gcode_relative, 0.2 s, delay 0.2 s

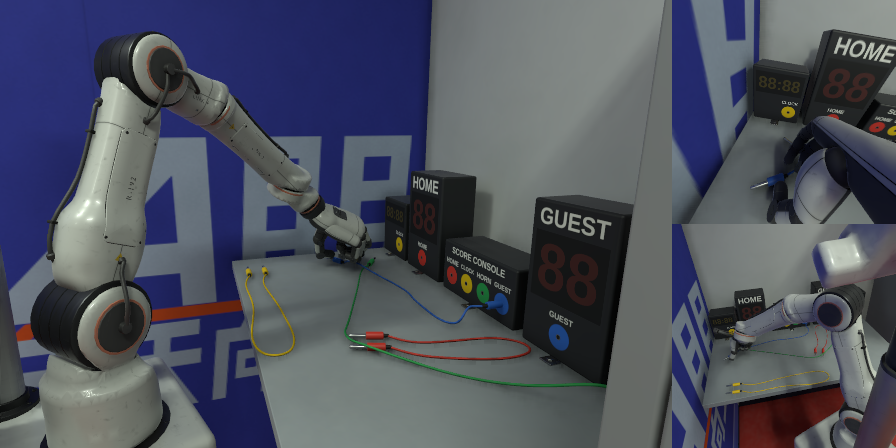R 674 243 16, 21 37 -90, 86 -51 -1, 18, tips 24 39 154, 24 94 157, 9 62 105, -14 57 94, -30 55 85. Base. Camera -2 -652 363, 58 79 -22, 80 -59 0

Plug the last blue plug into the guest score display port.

G91 G1 X-0.2 Y0.9 Z-4.7 A0.0 B0.0 C0.0 S12.9
M100 (thumb) 0.8 3.7 0.0
M100 (index) 0.1 -3.7 0.0
